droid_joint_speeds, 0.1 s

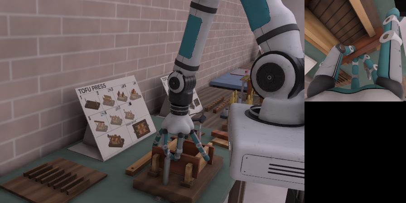R joints 35 24 142 -5 13 -105, 316 -184 115, 0 -2 -100, 26 96 -2, 9, tips 0 -13 146, 99 -32 140, 7 10 146, -7 10 146, -89 -29 145. Torso joints 777. Base. Camera 216 804 563, 18 -95 -26, -98 -21 7

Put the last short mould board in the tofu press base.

[0.00, 0.09, -0.02, -0.03, -0.07, 0.03, 0.91, 0.000, 0.000, 0.000, 0.000, 0.000, 0.000, 0.000, 0.000, 0.000, 0.000, 0.000, 0.000, 0.000, 0.000, 0.000, 0.000, 0.000, 0.000, 0.00]
